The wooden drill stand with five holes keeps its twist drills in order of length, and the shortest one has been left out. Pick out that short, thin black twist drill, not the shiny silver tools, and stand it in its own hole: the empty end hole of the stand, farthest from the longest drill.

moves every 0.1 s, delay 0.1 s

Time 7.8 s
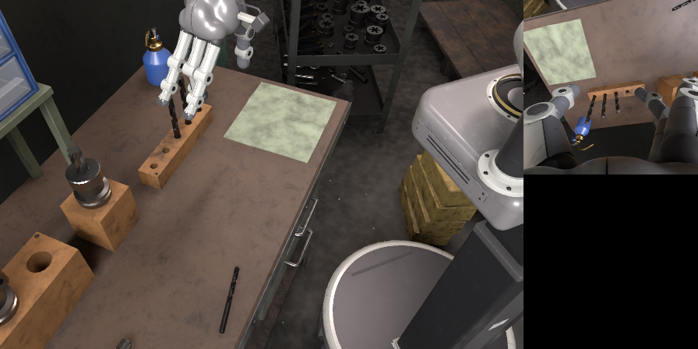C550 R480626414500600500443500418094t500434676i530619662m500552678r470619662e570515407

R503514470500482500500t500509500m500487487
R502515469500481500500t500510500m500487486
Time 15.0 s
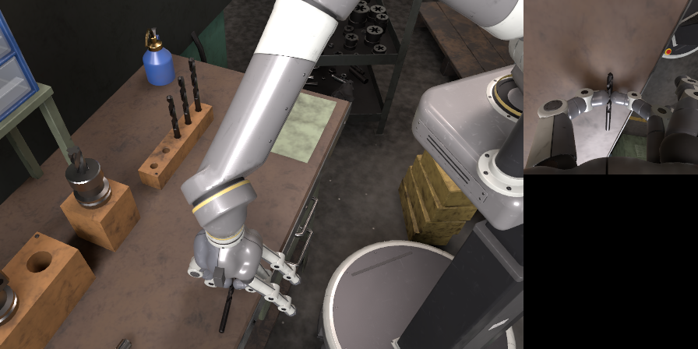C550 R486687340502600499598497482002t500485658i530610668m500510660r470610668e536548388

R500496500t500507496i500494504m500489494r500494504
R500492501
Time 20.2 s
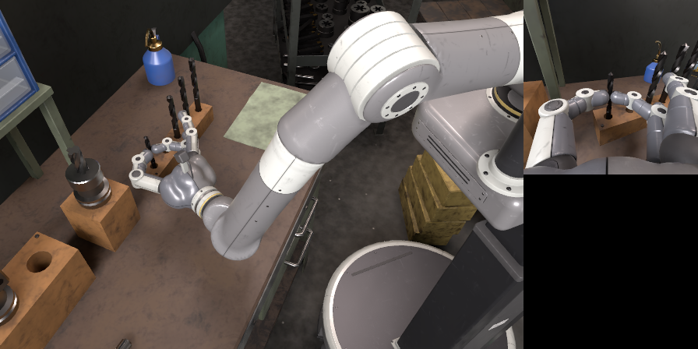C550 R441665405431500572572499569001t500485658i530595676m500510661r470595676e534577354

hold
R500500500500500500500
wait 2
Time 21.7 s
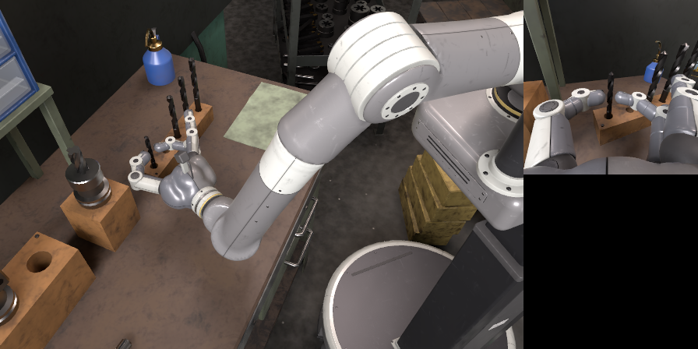C550 R441665405431500572572499569015t500479658i530611668m500518661r470611668e534577354

Rt500499500i500510492m500502500r500510492
R502495499t500493500i500508493m500507500r500508493
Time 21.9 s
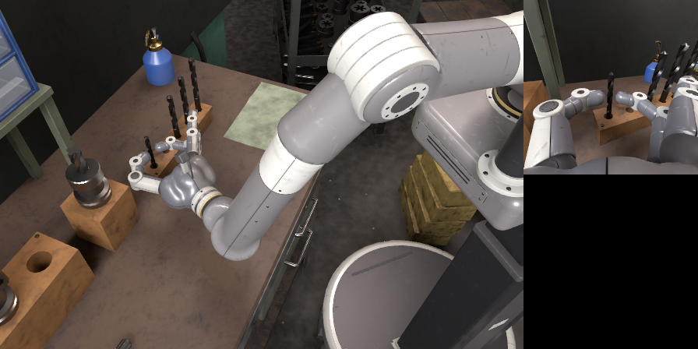C550 R441665405431500572572499569016t500479658i530617664m500518661r470617664e534577354

R504489496i500505496r500505496
R506480494i500504496r500504496
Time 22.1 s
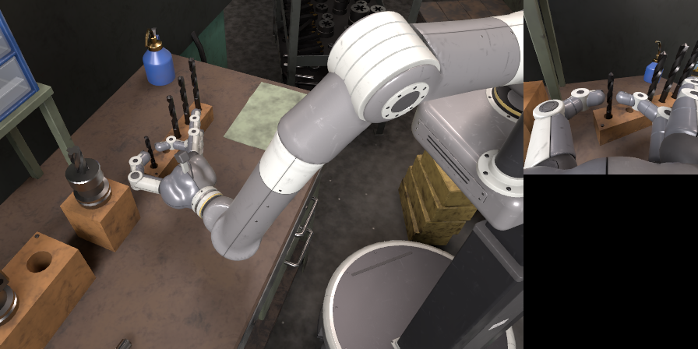C550 R441664405431500572572499569019t500478658i530621660m500520661r470621660e535576354

R508472492i500502498r500502498
R511465488t500499500
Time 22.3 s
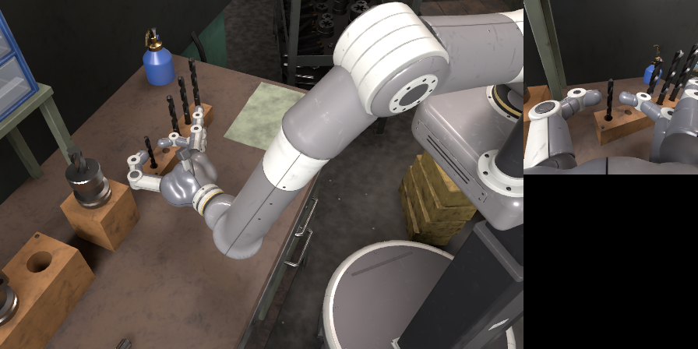C550 R443660403431500572572499569028t500473658i530623658m500525661r470623658e536572353

R515462484e518463497
R518464482e515465504
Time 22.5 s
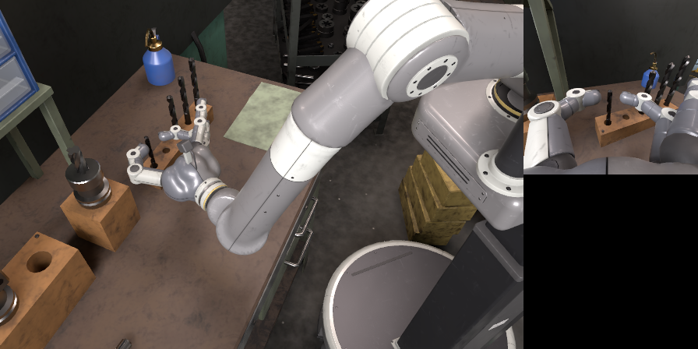C550 R445653401431500572572499569029t500472658i530624657m500525661r470625657e539565352

R518471482500500500500e514470505
R515479485e512480501
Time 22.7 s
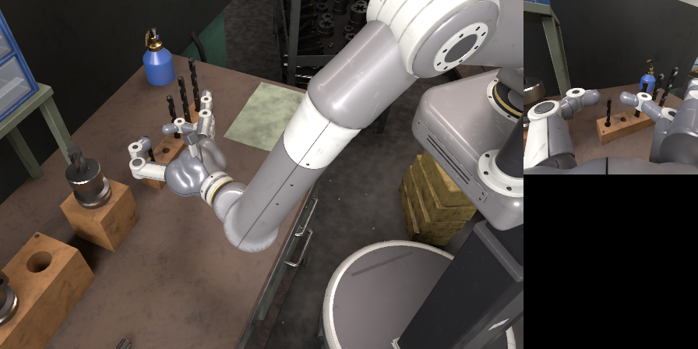C550 R449644397431501572572499569030t500472658i530625657m500525661r470625657e543557353

R511486487
R506493493
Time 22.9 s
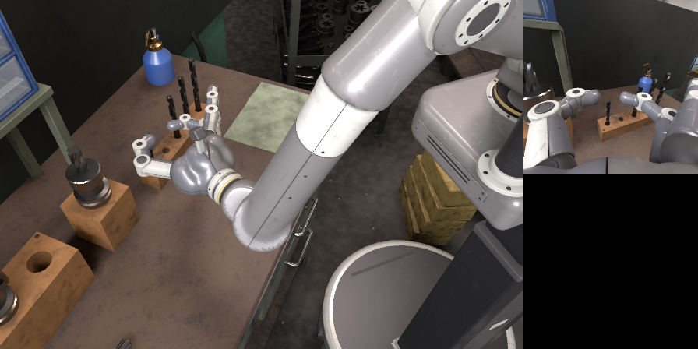C550 R452639393430501572572499570030t500472658i530625657m500525661r470625657e546551353

hold
hold
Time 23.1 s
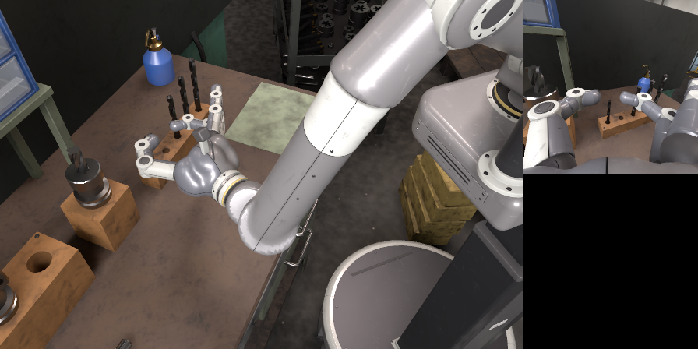C550 R454638391431501572572499569030t500472658i530625657m500525661r470625657e547550353

R500500500
hold
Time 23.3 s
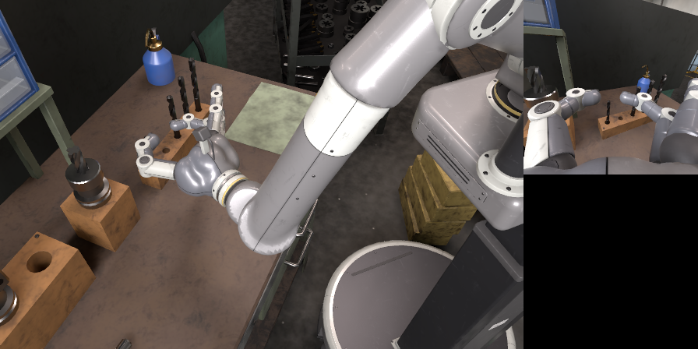C550 R454638392431501572572499569030t500472658i530625657m500525661r470625657e547550353

hold
hold
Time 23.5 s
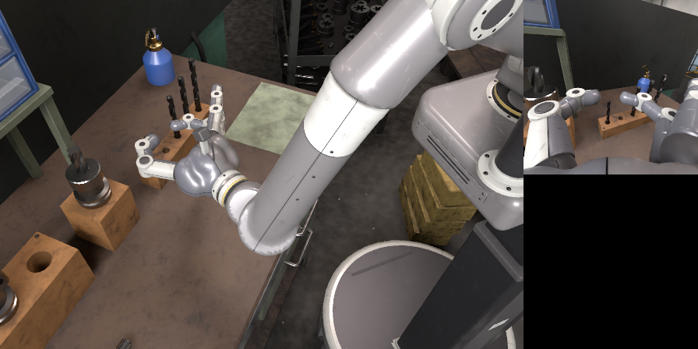C550 R454638392431501572572499569030t500472658i530625657m500525661r470625657e547550352

hold
hold
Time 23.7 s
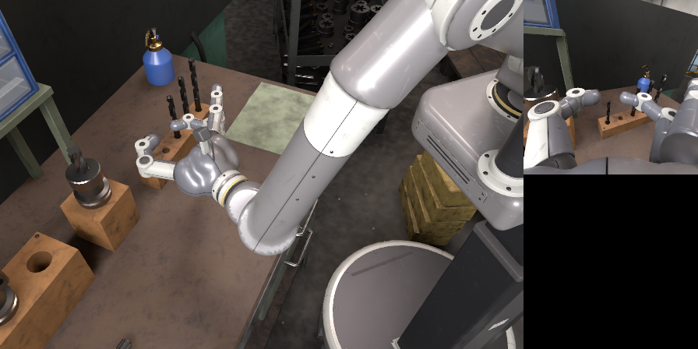C550 R454638392431501572572499569030t500472658i530625657m500525661r470625657e547550352

hold
hold
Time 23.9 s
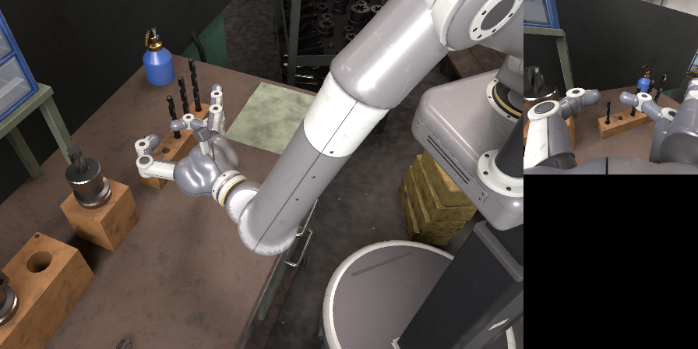C550 R454638392431501572572499569030t500472658i530625657m500525661r470625657e547550352

done
